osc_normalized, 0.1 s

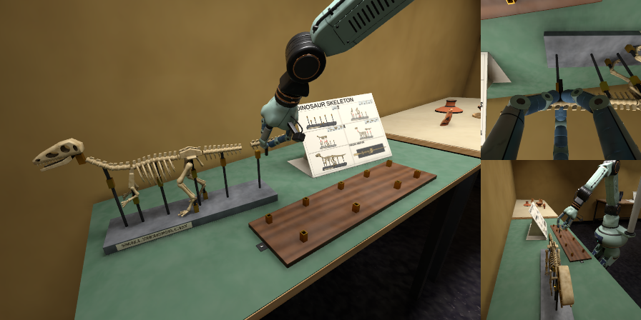R 559 236 205, 54 0 -84, 50 80 33, 9, tips 0 -11 145, 9 4 145, -14 8 146. Base. Camera 70 576 408, 82 -41 -39, -48 -87 -9

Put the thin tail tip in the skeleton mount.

[0.096, -0.019, 0.024, 0.000, 0.000, 0.000, 1.00, 0.000, 0.000, 0.000, 0.000, 0.000, 0.000, 0.000, 0.000, 0.000, 0.000, 0.000, 0.000]
